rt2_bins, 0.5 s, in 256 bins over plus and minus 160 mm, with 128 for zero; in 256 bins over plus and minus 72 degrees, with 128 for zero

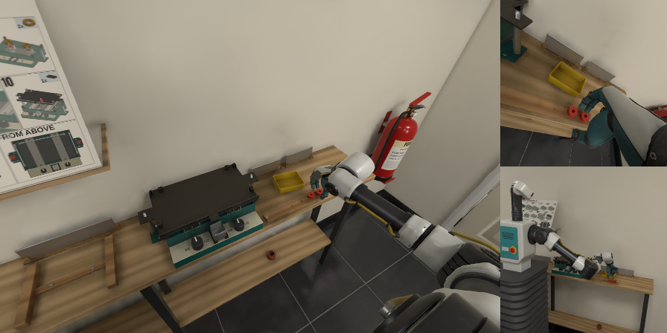R 442 -527 70, 0 0 -100, 97 -26 0, 41, tips 15 19 124, 24 75 126, 6 75 126, -10 40 66, -22 39 60. Base. Head -28 40. Camera 71 -46 662, 67 -36 -65, -47 -88 0

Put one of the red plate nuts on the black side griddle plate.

0 146 129 112 128 128 128 146 128 128 128 128 128 128 128 128 128 128 128 128 128 128 128 128 128 128 128 128
